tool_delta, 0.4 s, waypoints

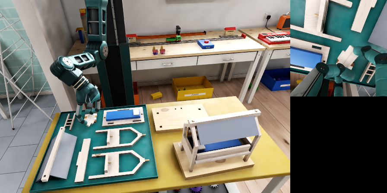R -246 535 564, 0 100 -5, -99 1 15, 56, tips 0 23 122, 37 21 153, -37 21 153. Base. Camera 619, -2 61 79, 100 4 0

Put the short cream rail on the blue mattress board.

R510479502478516448485t500500500i494496499m506496499 B500500500
